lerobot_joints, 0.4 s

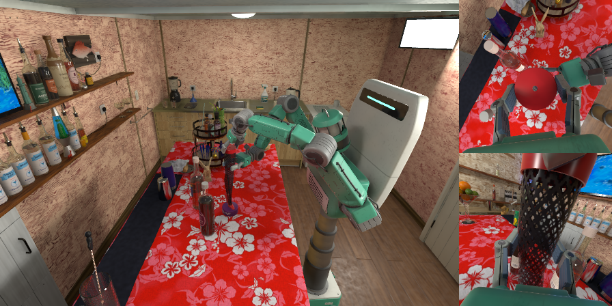R joints 152 5 21 120 -29 54 3, 574 -46 1310, 76 65 2, 65 -76 0, 51. L joints 147 -4 44 58 -10 -66 -20, 567 -53 1406, 27 -42 -86, -84 -54 0, 66. Torso joints 397. Base. Camera 613 1028 1951, -4 -88 -47, -100 4 -1
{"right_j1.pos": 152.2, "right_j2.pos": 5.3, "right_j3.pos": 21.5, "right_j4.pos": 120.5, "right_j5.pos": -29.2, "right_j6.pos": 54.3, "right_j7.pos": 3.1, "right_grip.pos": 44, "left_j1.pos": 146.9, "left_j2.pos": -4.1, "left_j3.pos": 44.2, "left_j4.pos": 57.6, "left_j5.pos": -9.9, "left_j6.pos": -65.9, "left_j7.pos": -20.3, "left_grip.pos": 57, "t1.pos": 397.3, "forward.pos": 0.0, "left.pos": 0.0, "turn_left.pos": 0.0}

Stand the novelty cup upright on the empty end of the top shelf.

{"right_j1.pos": 152.2, "right_j2.pos": 5.2, "right_j3.pos": 21.5, "right_j4.pos": 120.2, "right_j5.pos": -29.2, "right_j6.pos": 54.0, "right_j7.pos": 3.2, "right_grip.pos": 35, "left_j1.pos": 146.3, "left_j2.pos": -4.2, "left_j3.pos": 43.9, "left_j4.pos": 59.0, "left_j5.pos": -10.0, "left_j6.pos": -64.2, "left_j7.pos": -20.3, "left_grip.pos": 48, "t1.pos": 397.2, "forward.pos": 0.1, "left.pos": 0.0, "turn_left.pos": 0.0}
